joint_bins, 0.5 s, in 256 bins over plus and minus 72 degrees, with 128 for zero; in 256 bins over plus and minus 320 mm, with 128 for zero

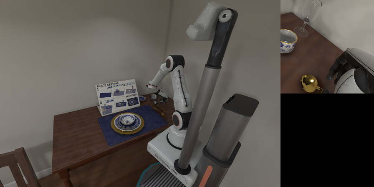R joints 24 28 111 -68 54 104, 511 -339 31, 1 1 -100, -20 -98 -1, 14, tips 24 40 154, 25 89 156, 9 61 105, -14 57 93, -30 55 84. Torso joints 453. Base. Camera -213 643 770, 65 -61 -46, -67 -74 4

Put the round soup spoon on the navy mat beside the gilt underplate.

128 129 130 126 125 130 22 128 130 128 128 129 128 128 128 128 128 128 128 128 128 128 128 128 128 128
